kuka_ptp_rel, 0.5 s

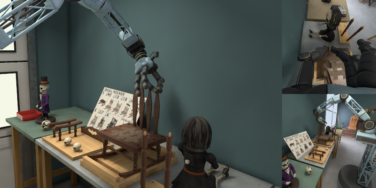R joints 1 46 17 80 121 -77 30, 843 -68 361, 2 -71 -71, -99 -11 7, 3, tips 0 -14 175, 30 95 176, 0 13 179, -30 95 176. Torso joints 586. Camera 107 -1022 589, 55 81 -21, 83 -55 4

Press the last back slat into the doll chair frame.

PTP_REL {A1 1.51, A2 -5.18, A3 -1.19, A4 4.82, A5 -0.49, A6 2.48, A7 -1.86}
GRIP(24.2)
SET_thumb({thumb_x 0.0, thumb_y -14.8, thumb_z 0.7})
SET_index({index_x 0.0, index_y 18.6, index_z -10.5})
SET_middle({middle_x 0.0, middle_y 12.0, middle_z -0.2})
SET_ring({ring_x 0.0, ring_y 18.8, ring_z -9.9})
